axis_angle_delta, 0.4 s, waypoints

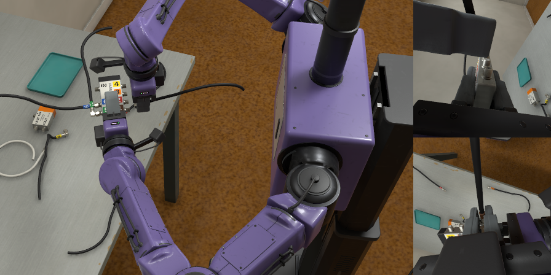R 432 15 1128, 5 -14 -99, -30 94 -14, 12. L 505 3 1110, 31 -95 0, 0 -1 -100, 24. Camera 231 833 2049, 4 -63 -78, -99 -11 4

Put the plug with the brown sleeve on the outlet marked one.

right position: 0.0 0.0 -1.1; rotation: 0.49 0.84 0.21 0.1; gripper: 0.0
left position: 0.0 0.0 0.0; rotation: -0.73 -0.68 0.02 0.1; gripper: 0.0
